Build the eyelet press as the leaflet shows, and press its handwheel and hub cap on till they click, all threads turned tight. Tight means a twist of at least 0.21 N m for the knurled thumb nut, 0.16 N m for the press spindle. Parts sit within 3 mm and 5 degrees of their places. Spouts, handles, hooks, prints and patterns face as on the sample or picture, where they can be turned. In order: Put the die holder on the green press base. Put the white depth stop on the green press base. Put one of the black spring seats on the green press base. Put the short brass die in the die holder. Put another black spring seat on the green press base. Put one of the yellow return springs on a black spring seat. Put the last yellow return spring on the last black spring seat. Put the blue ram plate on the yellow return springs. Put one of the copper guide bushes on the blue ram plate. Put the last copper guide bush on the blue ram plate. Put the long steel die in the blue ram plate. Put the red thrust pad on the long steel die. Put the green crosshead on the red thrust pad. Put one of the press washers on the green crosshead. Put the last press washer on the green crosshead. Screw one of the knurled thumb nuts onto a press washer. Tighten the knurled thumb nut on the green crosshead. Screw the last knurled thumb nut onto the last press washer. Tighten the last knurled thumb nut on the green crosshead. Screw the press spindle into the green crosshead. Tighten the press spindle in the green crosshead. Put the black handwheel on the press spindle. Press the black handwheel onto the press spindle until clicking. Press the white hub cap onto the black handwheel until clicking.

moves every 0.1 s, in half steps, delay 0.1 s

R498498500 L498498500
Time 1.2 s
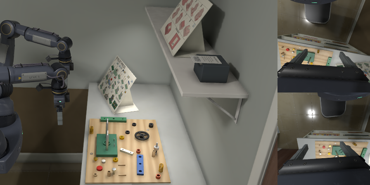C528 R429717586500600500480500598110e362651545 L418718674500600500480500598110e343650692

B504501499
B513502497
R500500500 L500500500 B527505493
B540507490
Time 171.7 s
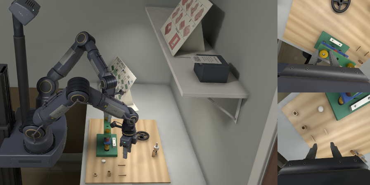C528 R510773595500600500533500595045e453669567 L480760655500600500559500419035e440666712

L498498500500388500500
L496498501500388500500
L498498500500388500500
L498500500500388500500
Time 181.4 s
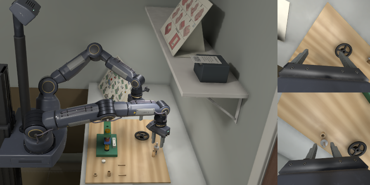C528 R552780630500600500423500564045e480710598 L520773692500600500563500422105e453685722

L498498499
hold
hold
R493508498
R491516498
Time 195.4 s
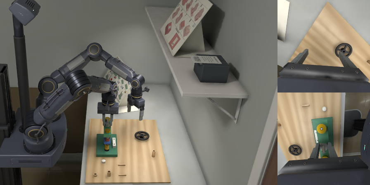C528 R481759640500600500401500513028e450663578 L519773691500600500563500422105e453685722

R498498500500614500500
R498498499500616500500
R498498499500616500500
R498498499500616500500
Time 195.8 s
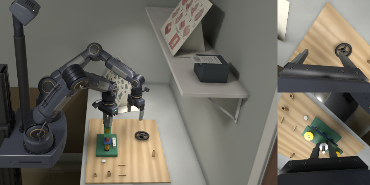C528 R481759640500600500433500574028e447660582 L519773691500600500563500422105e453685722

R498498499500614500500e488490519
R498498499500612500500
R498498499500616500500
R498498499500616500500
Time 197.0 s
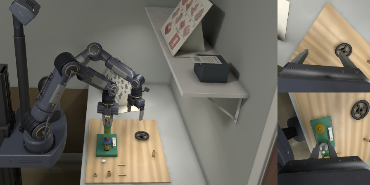C528 R481759640500600500599500488028e435654597 L519773691500600500563500422105e453685722

hold
hold
hold
hold
R498500500500458500500
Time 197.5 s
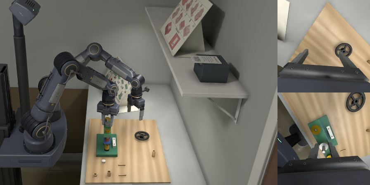C528 R481759640500600500597500476035e435654597 L519773691500600500563500422105e453685722

R498500500500414500500
R500500498500392500500
R499498496500390500500
R498498499502392500500
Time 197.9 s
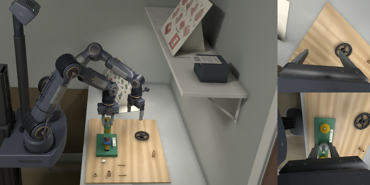C528 R481759640500600499595501531035e437655594 L519773691500600500563500422105e453685722

R498498500502390500500
R498498499500392500500
R498498499500392500500
R498500499500390500500e525514475
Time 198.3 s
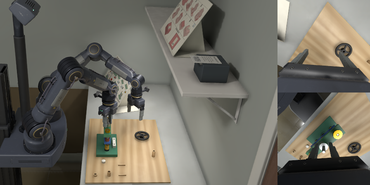C528 R481759640500600500546500589035e441656589 L519773691500600500563500422105e453685722

R500500500500390500500
R500500500500392500500
R498498499500392500500
R498498499500390500500
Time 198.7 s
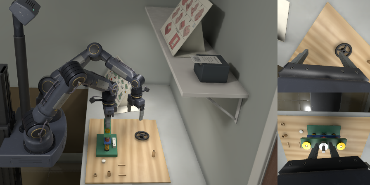C528 R481759640500600500471500596035e445659585 L519773691500600500563500422105e453685722

R498500499500392500500
R498500500500394500500
R498500499500390500500
R498498499500390500500e523522476
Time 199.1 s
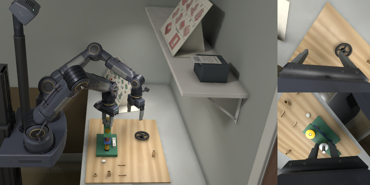C528 R481759640500600500412500548035e448662581 L519773691500600500563500422105e453685722

R498498499500392500500
R498498500502390500500
R498498500500392500500
R498500499500392500500
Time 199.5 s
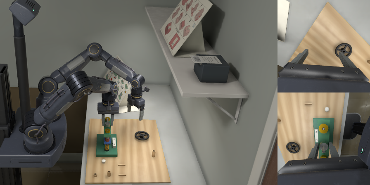C528 R481759640500600500404500473035e452666576 L519773691500600500563500422105e453685722

R498500500500392500500
R498500499500392500500
R498500499500392500500e524528480
R500498498502390500500
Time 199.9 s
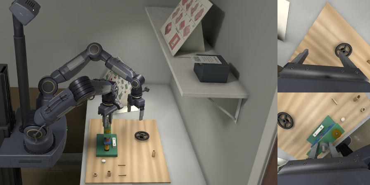C528 R481759640500600500457500409035e457671572 L519773691500600500563500422105e453685722

R500498500502390500500
R498498500500390500500
R496500501500392498465
R498500499500392498500e523534484
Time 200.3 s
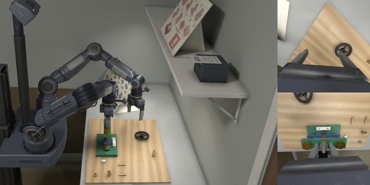C528 R481759640499600500524500403035e460675569 L519773691500600500563500422105e453685722

R498500499500398500500
R500500498500434500500
R498498500
R498498499500496500500
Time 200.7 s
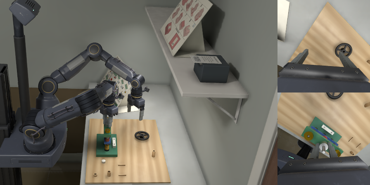C528 R481759640500600500573500432028e464681566 L519773691500600500563500422105e453685722

hold
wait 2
R498498499500544500500
R498498500500588500500
R498498500500608500500
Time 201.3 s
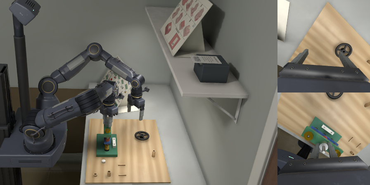C528 R481759640500600500566500425028e464680567 L519773691500600500563500422105e453685722

R498498500500610500500
R498498500500612500500e483476515
R498498499500612500500
R498498499500610500500
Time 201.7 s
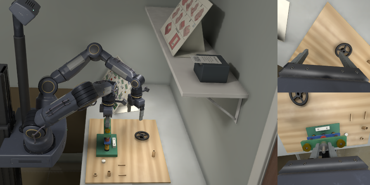C528 R481759640500600500494500400028e459674570 L519773691500600500563500422105e453685722

R498498500500610500500
R498498500500610500500
R498498500500610500500
R498498500500612500500
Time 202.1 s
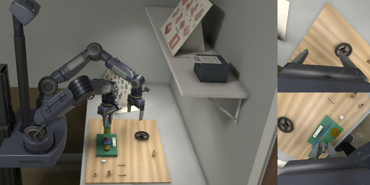C528 R481759640500600500419500441028e454667575 L519773691500600500563500422105e453685722

R498498499500610500500e486484516
R498498499500610500500
R498498499500612500500
R498498500500610500500
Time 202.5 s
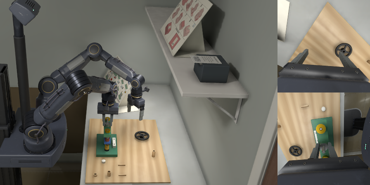C528 R481759640500600500401500514028e450663578 L519773691500600500563500422105e453685722

R498498500500612500500
R498498500500610500500
R500498498500610500500
R498498499500610500500
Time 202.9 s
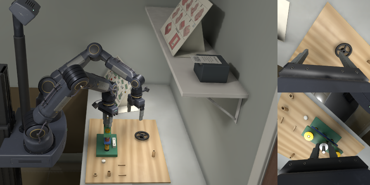C528 R481760640500600500433500574028e447661582 L519773691500600500563500422105e453685722

R498498499500610500500
R498498499500610500500e488492518
R498498499500612500500
R498498499500612500500
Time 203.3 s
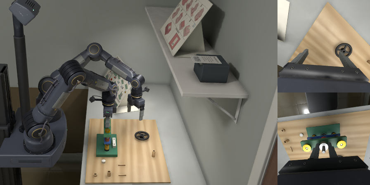C528 R481760640500600500504500600028e444658586 L519773691500600500563500422105e453685722

R498498499500610500500
R498498499500612500500
R498498499500608500500
R498498499500612500500
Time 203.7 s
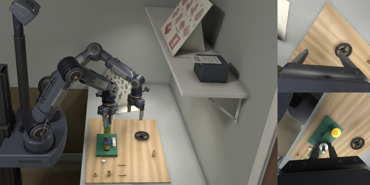C528 R481760640500600500580500560028e439655592 L519773691500600500563500422105e453685722

R498498499500610500510
R498498499500610500507
R498498499500604500500
R498498500500568500500
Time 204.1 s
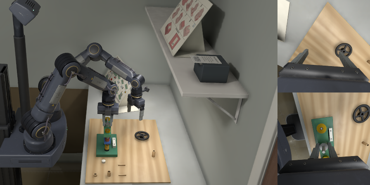C528 R481760640500600500600500496034e436654596 L519773691500600500563500422105e453685722

R500500500500526500500
hold
hold
hold
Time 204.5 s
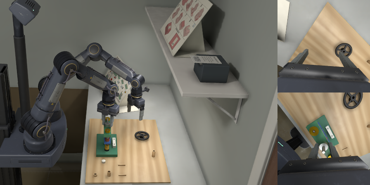C528 R481760640500600500594500466035e434654599 L519773691500600500563500422105e453685722

hold
R498498499500456500500e513504484
R498498499500412500500
R498498499500388500500
R498500499500388500500
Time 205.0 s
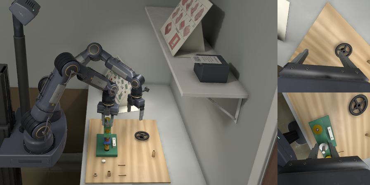C528 R481760640500600500600500495035e436654596 L519773691500600500563500422105e453685722

R498500499500386500500
R498498499500386500500
R498498499502386500500
R498498499500390500500
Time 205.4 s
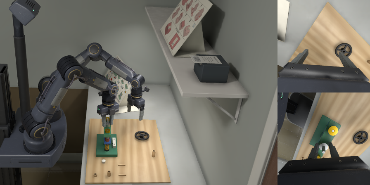C528 R481760640500600499573501569035e440656591 L519773691500600500563500422105e453685722

R500500498500388500500e524514473
R500498500500388500500
R500500500500386500500
R498498500500386500500
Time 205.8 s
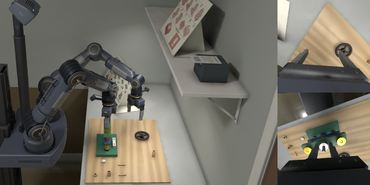C528 R481760640500600500503500600035e444658586 L519773691500600500563500422105e453685722

R498500499500386500500
R498500499500388500500
R498500499500390500500
R498498499500386500500e525522475
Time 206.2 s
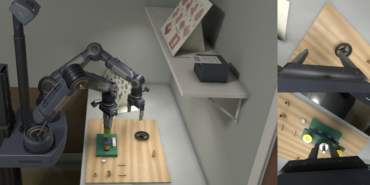C528 R481760640500600500423500564035e448662580 L519773691500600500563500422105e453685722

R498498499500388500500
R498500499500386500500
R498500500500390500500
R498498500500388500500
